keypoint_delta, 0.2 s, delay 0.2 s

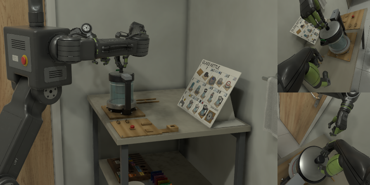R -90 372 2110, -2 100 0, -61 -1 79, 30, tips 13 24 123, 24 70 125, 6 68 124, -10 43 56, -22 42 51. L -217 402 2265, -2 100 0, -91 -2 42, 20, tips 17 -23 106, 17 -72 107, 6 -44 74, -10 -40 66, -21 -39 60. Base. Camera 623, 0 24 97, 100 0 0

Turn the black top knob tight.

R500501502512500524489499476t502505501i500494501m500498501r500497511l501497509 L500500500496501502504501498t500500500i500500501m500500500r500500500l500500500 B500500500
